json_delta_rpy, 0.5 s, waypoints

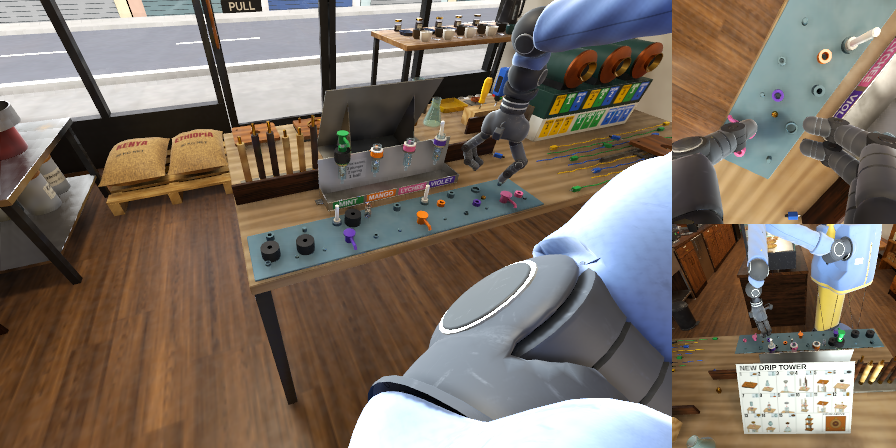R 347 -916 906, 2 1 -100, 100 7 2, 55, tips 0 -47 174, 15 31 160, -15 31 160. Base. Camera 111 -68 1373, 54 -52 -66, -70 -71 0

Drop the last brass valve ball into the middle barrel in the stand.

{"arm": {"position": {"x": -15.5, "y": 1.7, "z": -60.5}, "rotation": {"roll": -0.2, "pitch": 1.0, "yaw": -8.8}, "grip": 0.18, "thumb": {"thumb_x": 0.0, "thumb_y": 20.1, "thumb_z": -15.4}, "index": {"index_x": 0.0, "index_y": -9.3, "index_z": 0.2}, "middle": {"middle_x": 0.0, "middle_y": -9.0, "middle_z": 0.0}}}
